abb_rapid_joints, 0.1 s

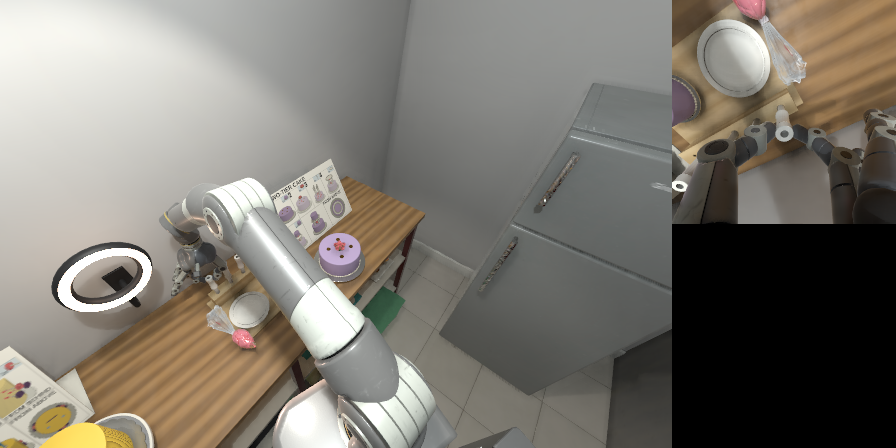R joints -14 58 10 71 -24 59 -71, 704 243 163, 1 5 -100, 18 98 5, 18, tips 0 -22 175, 30 108 169, 0 20 177, -30 108 169. Torso joints 930. Base. Camera 11 116 962, 62 -35 -70, -50 -87 0
MoveAbsJ [-13.9,57.9,10.0,70.5,-23.8,59.5,-71.4], vmax, fine, tool0;
g_MoveTo 18.1;
Set_thumb [0.0,-21.8,175.2];
Set_index [30.3,108.3,169.4];
Set_middle [0.0,19.6,177.2];
Set_ring [-30.3,108.3,169.4];
Set_torso [929.8];
Set_base [0.0,0.0,0.0];

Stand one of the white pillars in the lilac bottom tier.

MoveAbsJ [-13.8,57.3,10.0,70.6,-23.9,60.0,-71.6], vmax, fine, tool0;
g_MoveTo 3.2;
Set_thumb [0.0,-11.5,171.7];
Set_index [30.3,100.5,174.3];
Set_middle [0.0,3.7,171.6];
Set_ring [-30.3,100.5,174.3];
